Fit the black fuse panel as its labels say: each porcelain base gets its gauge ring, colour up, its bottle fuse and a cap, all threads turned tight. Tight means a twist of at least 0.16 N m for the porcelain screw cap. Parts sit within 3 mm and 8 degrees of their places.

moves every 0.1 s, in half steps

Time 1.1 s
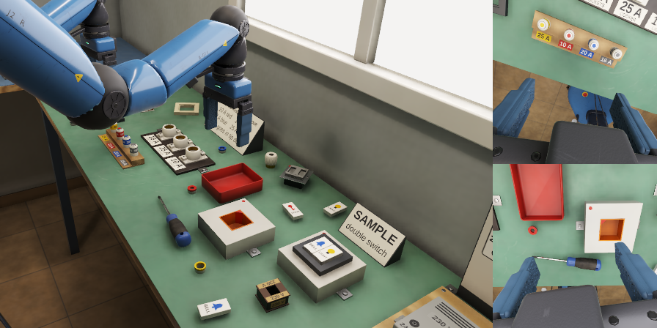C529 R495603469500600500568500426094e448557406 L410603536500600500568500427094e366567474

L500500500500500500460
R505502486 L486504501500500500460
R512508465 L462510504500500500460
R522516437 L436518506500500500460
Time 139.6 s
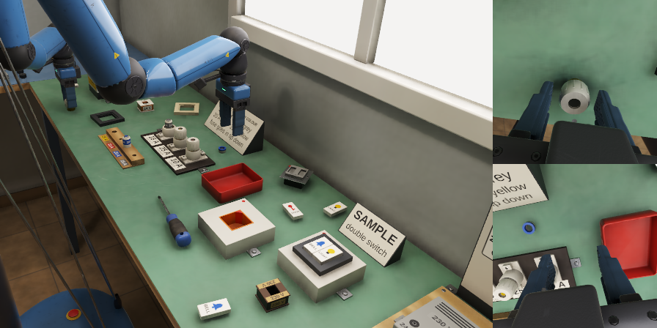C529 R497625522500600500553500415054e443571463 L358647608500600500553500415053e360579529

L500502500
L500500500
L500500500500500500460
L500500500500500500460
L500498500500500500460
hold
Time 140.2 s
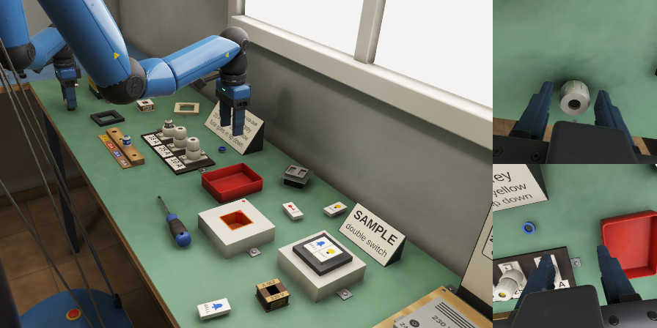C529 R497625522500600500553500415054e443571464 L358647608500600500553500415053e360579529

hold
hold
hold
L500500500500500500460
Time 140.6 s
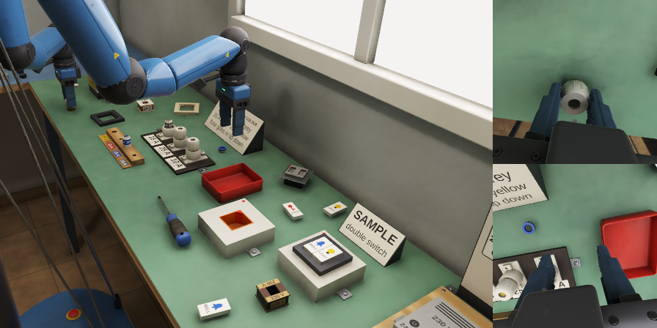C529 R497625522500600500553500415054e443571464 L358647608500600500553500415034e360579529

L500500500500500500490
L500500500500500500490
L500500500500500500490
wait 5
L500476500500498500500
L502446498500492500500
L510420495500466500500
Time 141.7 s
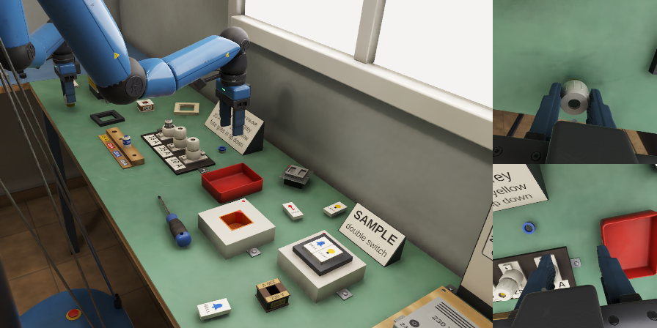C529 R497625522500600500553500415054e443571464 L359643608500600500554500416034e360579528

L521408487500440500500
L546418477498428500500
L570438464498426500500
L585464457498426500500
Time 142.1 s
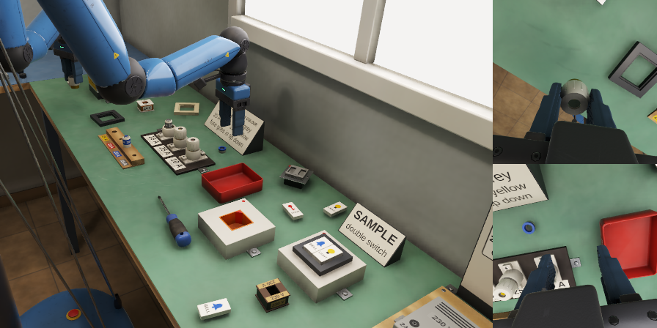C529 R497625522500600500553500415054e443571464 L368624603499600500589501454034e360579525

L593488452500426498500
L597498450500426498500
L597500450498426498500
L597500450498424498500
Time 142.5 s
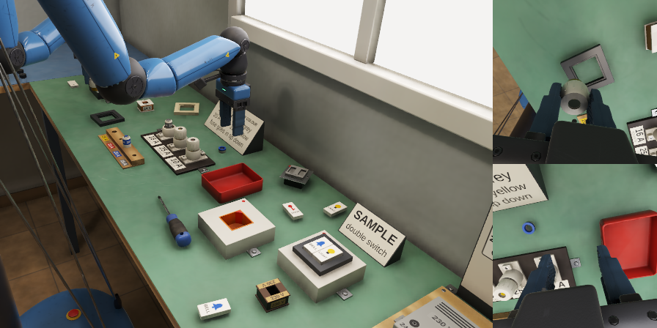C529 R497625522500600500553500415054e443571464 L389622592499600500600501509034e357579521

L595502450500426498500
L597502452500426498500
L597500452498426498500
L597500450498426498500
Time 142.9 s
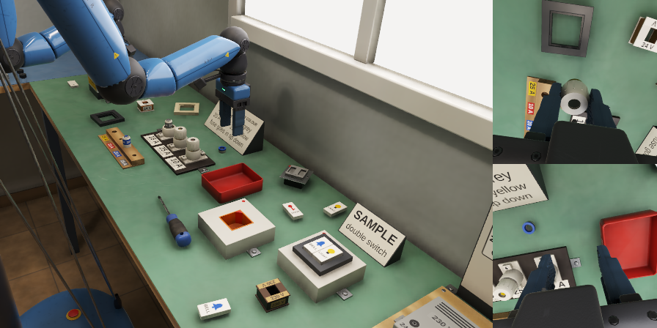C529 R497625522500600500553500415054e443571464 L410622581500600500579500562034e357579524

L597500450500424500500
L599500450500424498500
L599500450500426498500
L597500450498426498500
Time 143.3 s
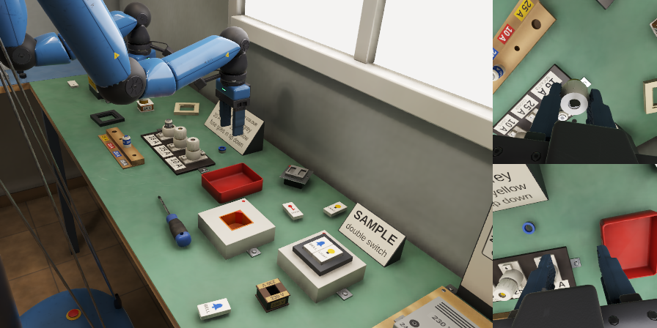C529 R497625522500600500553500415054e443571464 L432622570500600501532500595034e364579530

L595500452498430498500
L579500461500450500500
L556500471500474500500
L529500484
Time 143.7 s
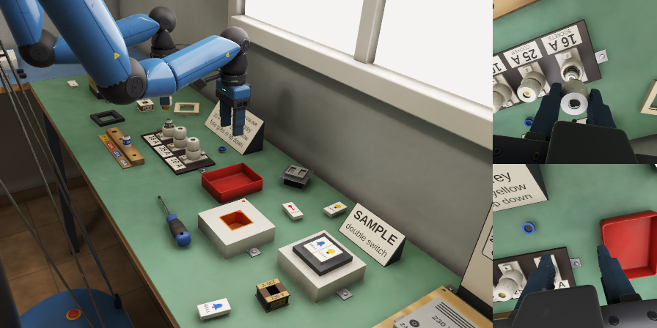C529 R497625522500600500553500415054e443571464 L449622561499600500495500600034e375577533

hold
hold
hold
L498516502
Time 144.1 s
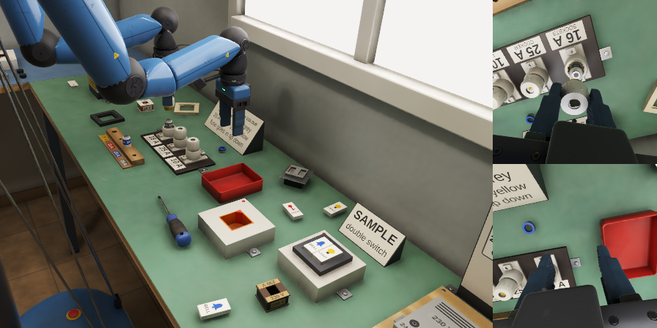C529 R497625522500600500553500415054e443571464 L450622561500600500494500600034e376577533

L496532502
L496538502
L500536502
L500530500
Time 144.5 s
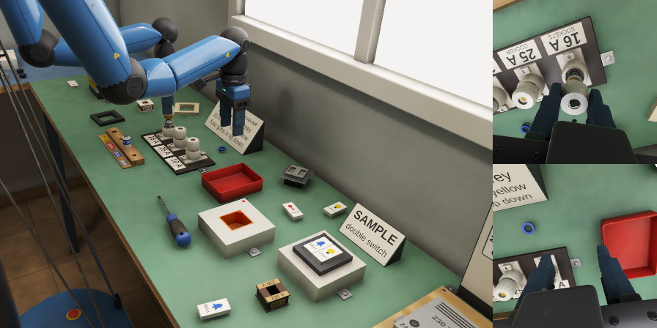C529 R497625522500600500553500415054e443571464 L449630561500600500494500600034e375578533

L498524500
L498524500
L500524500
L500518498
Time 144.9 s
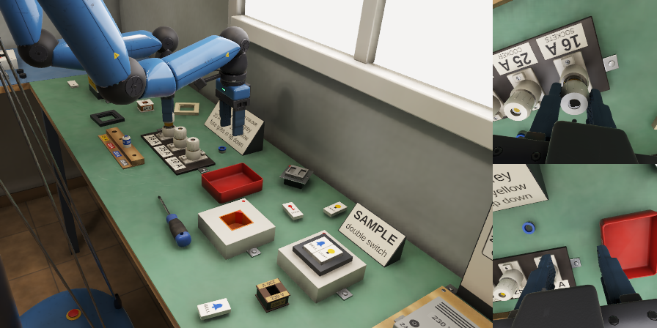C529 R497625522500600500553500415054e443571464 L449636561500600500494500600034e374578533

L500512498
L500506500
hold
hold
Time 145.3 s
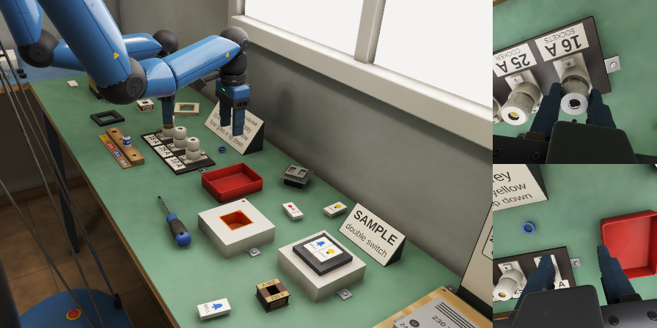C529 R497625522500600500553500415054e443571464 L449638561500600500494500600034e375578533

hold
L500502500500532500500
L500502500500566500500
L500502500500590500500
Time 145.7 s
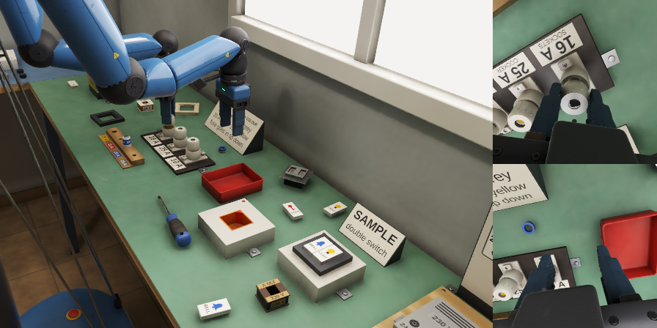C529 R497625522500600500553500415054e443571463 L449638561500600500519500598034e375578533

L500502500500604500500
L500502500500610500500
L500502500500610500500
L498502500498610500500
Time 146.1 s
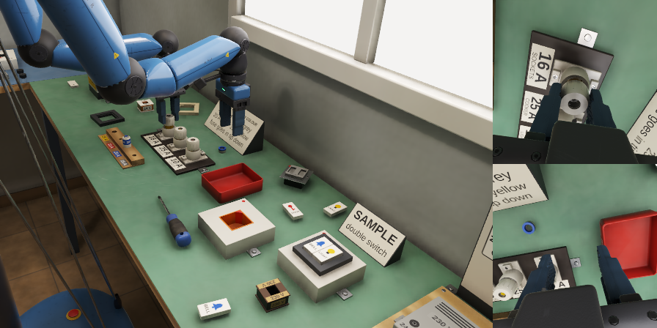C529 R497625522500600500553500415054e443571464 L449638561500600500584500554034e375578533

L498502500498610500500
L498502500500610500500
L498502500500610500500
L498502500500610500500
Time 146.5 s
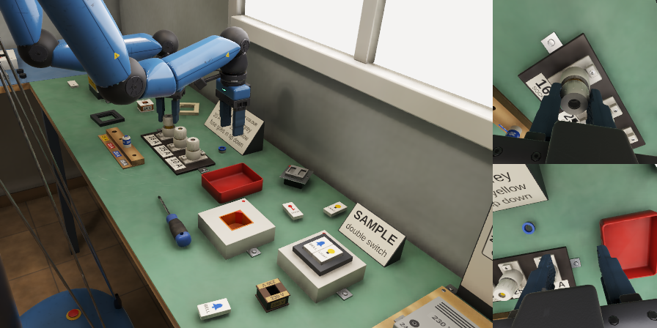C529 R497625522500600500553500415054e443571464 L449638561500600500596500472034e374578533

L498502500500610500500
L498502500500608500500
L498502500500608500500
L498502500500610500500
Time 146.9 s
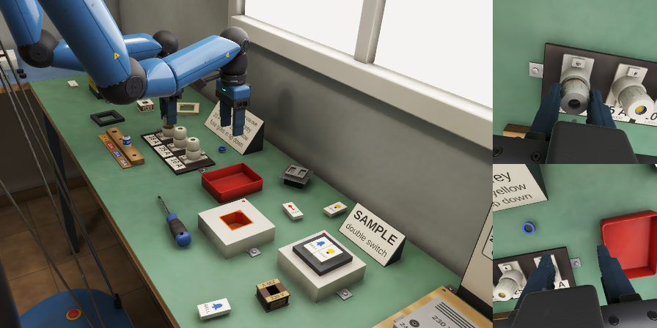C529 R497625522500600500553500415054e443571464 L449638561500600500544500410034e374578533

L498502500500610500500
L498502500500610500500
L498502500500608500500
L498502500500608500500
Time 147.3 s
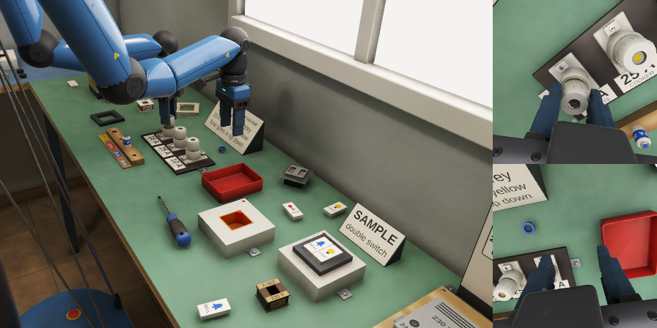C529 R497625522500600500553500415054e443571464 L449638561500600500462500408034e374578533

L498502500500610500500
L498502500500610500500
L498502502500610500500
L498502502500608500500
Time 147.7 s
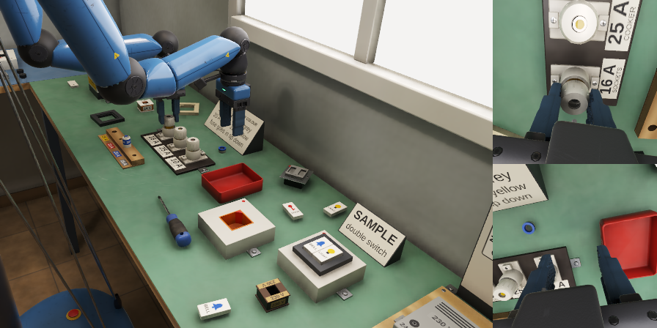C529 R497625522500600500553500415054e443571464 L449638561500600500405500468034e374578533

L498502502500608500500
L498502502500610500500
L498502500500610500500
L500502500500608500500
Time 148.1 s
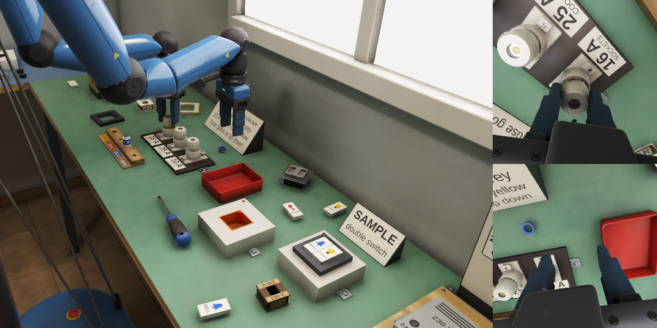C529 R497625522500600500553500415054e443571463 L449638561500600500413500549034e374578533

L500502500500602500511
L500502502500562500500
L500502502500520500500
hold
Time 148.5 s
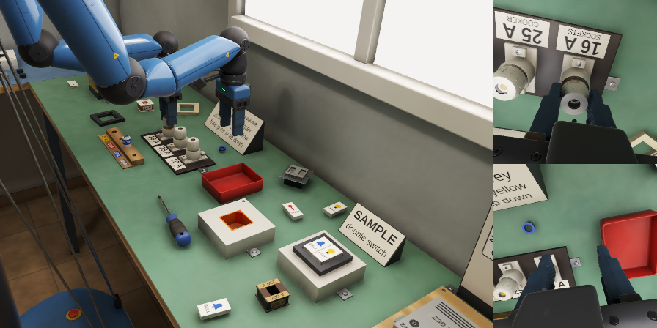C529 R497625522500600500553500415054e443571464 L449638561500600500446500584040e375578533

L500500500
hold
L500498500500494500500
L500500500500468500500
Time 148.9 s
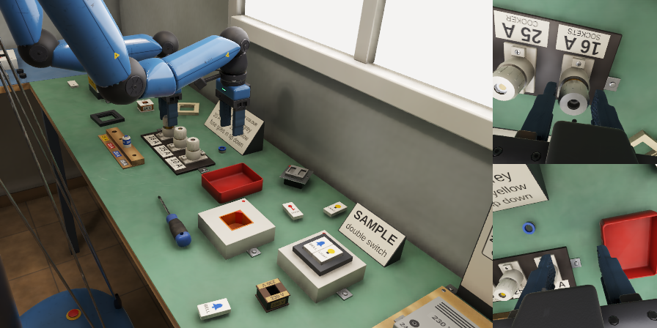C529 R497625522500600500553500415054e443571464 L449639561500600500445500584045e375578533

L500500500500436500500
L500498500500410500500
L500498500500396500500
L498500500500390500500
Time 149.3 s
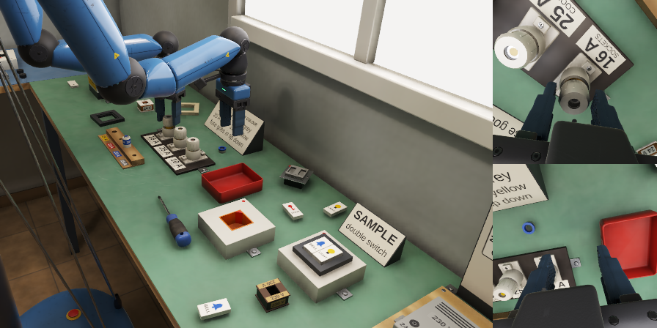C529 R497625522500600500553500415054e443571464 L449639561500600500406500533045e374578533

L498500500500390500500
L500500500500390500500
L500500498500390500500
L500500498500390502500
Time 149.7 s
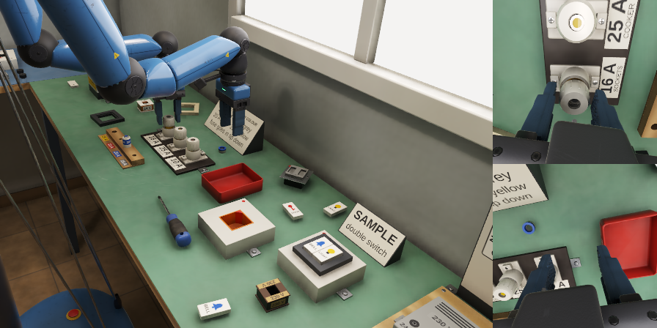C529 R497625522500600500553500415054e443571464 L449639561500600500413500451045e374578533

L500500500500390502500
L500498500500390500500
L500498500500390500500
L500500500500390500500
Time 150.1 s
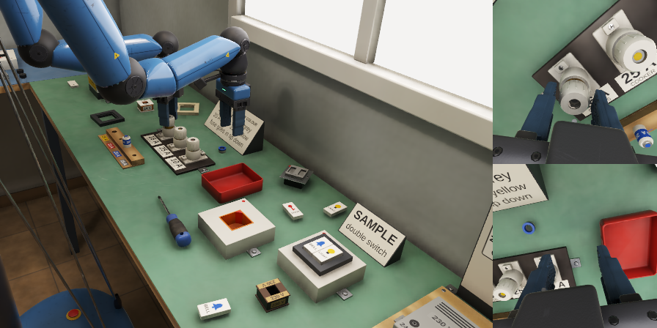C529 R497625522500600500553500415054e443571464 L449639561500600500479500402045e374578533

L500500500500390500500
L500500500500388500500
L500500500500388500500
L500500500500390500500
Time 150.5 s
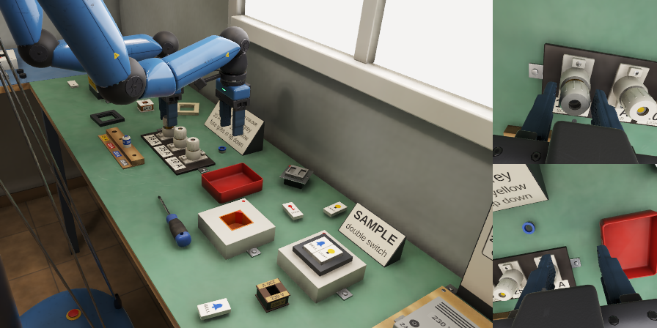C529 R497625522500600500553500415054e443571464 L449639561500600500561500420045e375578533

L498498500500390500500
L498498500500390500500
L500500500500390500500
L500500500500390500500
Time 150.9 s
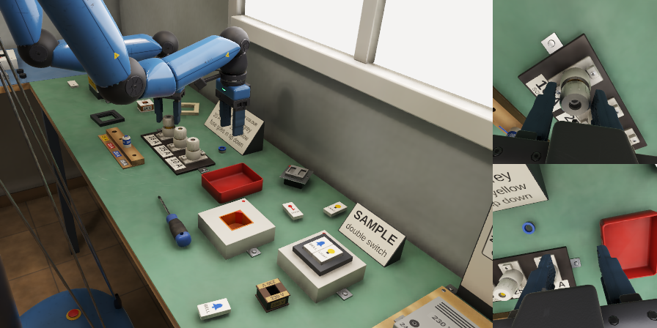C529 R497625522500600500553500415054e443571464 L449639561500600500600500493045e374578533

L500500500500390500500
L500500500500390500500
L500500500500388500500
L500498500500388500500
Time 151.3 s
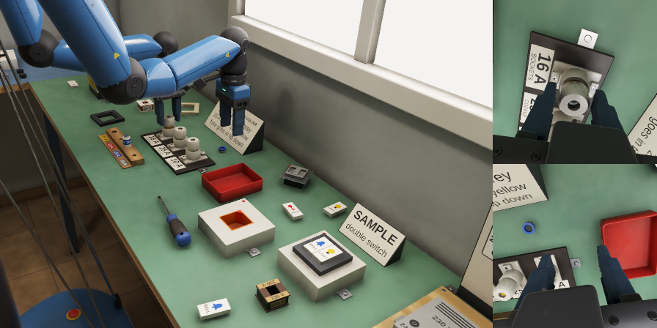C529 R497625522500600500553500415054e443571464 L449639561500600500571500571045e375578533

L500498498500390500500
L500500498500390500500
L500500500500398500460
L500500500500436500460
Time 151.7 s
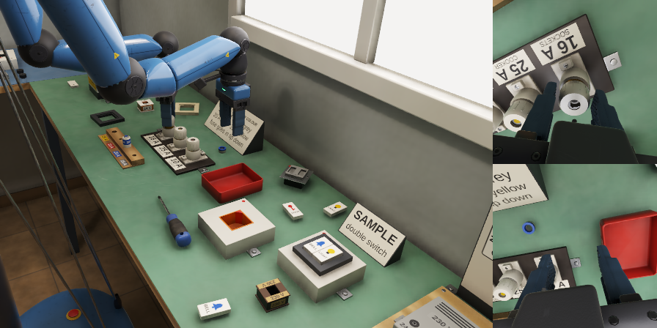C529 R497625522500600500553500415054e443571464 L449639561500600500496500600045e375578533

L500498500500478500460
L498500500500498500463
hold
hold
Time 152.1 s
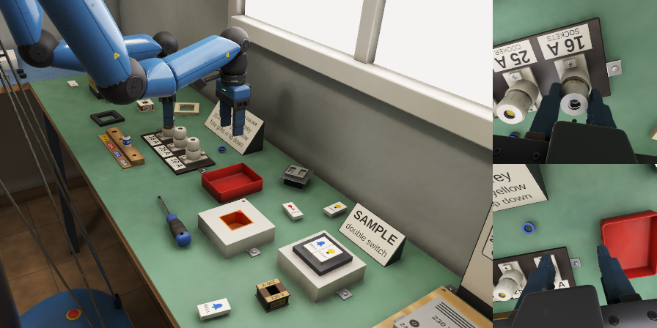C529 R497625522500600500553500415054e443571463 L449639561500600500486500599034e374578533

hold
hold
L500500500500534500500
L500500500500568500500
L498500500500590500500
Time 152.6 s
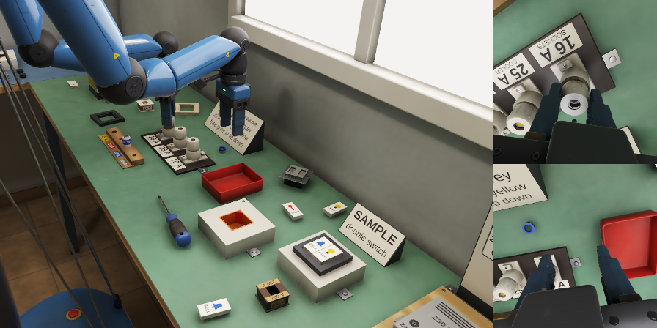C529 R497625522500600500553500415054e443571464 L449639561500600500521500598034e375578533

L498500500500604500500
L498500500500610500500
L498500500500610500500
L498500500500610500500
